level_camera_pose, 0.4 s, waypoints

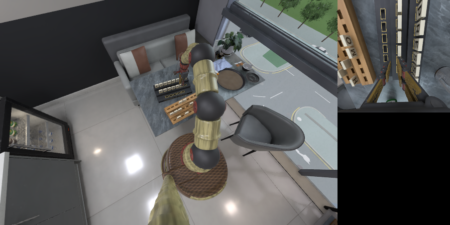R 130 888 747, 0 100 1, -36 0 93, 19. Base. Camera 1017, 0 90 43, 100 0 0
R533722437500600501464500593019 B500500500

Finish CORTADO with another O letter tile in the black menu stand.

R529721396500600500452501588019
